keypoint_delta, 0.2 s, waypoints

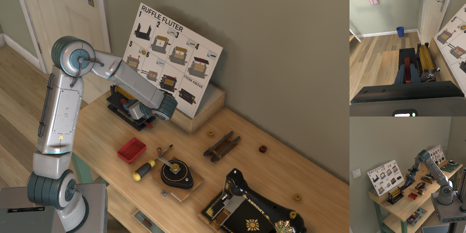R -166 1110 1026, -60 56 56, 68 0 73, 13. Base. Camera 1305, 0 75 66, 100 0 0

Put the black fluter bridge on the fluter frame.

R499500516509499509491499490 B500500500
